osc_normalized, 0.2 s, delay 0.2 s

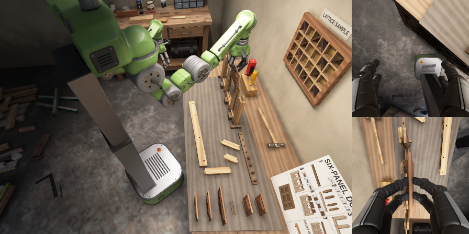R 612 -201 365, 1 -1 -100, -83 56 -2, 2, tips 19 -9 146, 18 10 146, -18 10 146, -18 -9 146. L 427 315 230, 0 0 -100, 0 -100 0, 126, tips 18 74 147, 18 -74 147, -18 -74 147, -18 74 147. Base. Camera -102 -699 989, 31 54 -78, 81 -58 -8

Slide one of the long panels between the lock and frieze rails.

[0.108, 0.055, -0.002, 0.000, 0.000, 0.000, 1.00, 0.000, 0.000, 0.000, 0.000, 0.000, 0.000, 0.000, 0.000, 0.000, 0.000, 0.000, 0.000, 0.001, 0.002, -0.001, 0.000, 0.000, 0.000, -1.00, 0.000, 0.000, 0.000, 0.000, 0.000, 0.000, 0.000, 0.000, 0.000, 0.000, 0.000, 0.000, 0.000, 0.000, 0.000]
